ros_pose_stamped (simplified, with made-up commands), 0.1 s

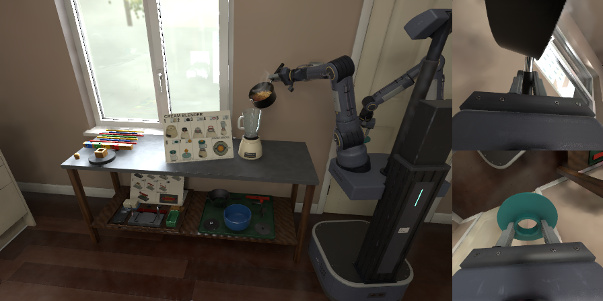R 342 -34 149, 23 -12 -97, 46 89 0, 55. L 501 508 462, 63 74 -25, -42 59 69, 20. Base. Camera -1026 864 811, 88 -5 -48, -6 -100 0
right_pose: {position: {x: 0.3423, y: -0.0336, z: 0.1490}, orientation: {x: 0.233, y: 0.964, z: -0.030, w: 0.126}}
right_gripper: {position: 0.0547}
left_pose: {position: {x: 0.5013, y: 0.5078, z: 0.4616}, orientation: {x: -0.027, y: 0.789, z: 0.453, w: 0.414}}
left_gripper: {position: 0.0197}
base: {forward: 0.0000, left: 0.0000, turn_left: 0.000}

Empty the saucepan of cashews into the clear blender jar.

right_pose: {position: {x: 0.3422, y: -0.0338, z: 0.1492}, orientation: {x: 0.233, y: 0.964, z: -0.031, w: 0.127}}
right_gripper: {position: 0.0447}
left_pose: {position: {x: 0.4963, y: 0.5135, z: 0.4737}, orientation: {x: -0.046, y: 0.790, z: 0.435, w: 0.429}}
left_gripper: {position: 0.0000}
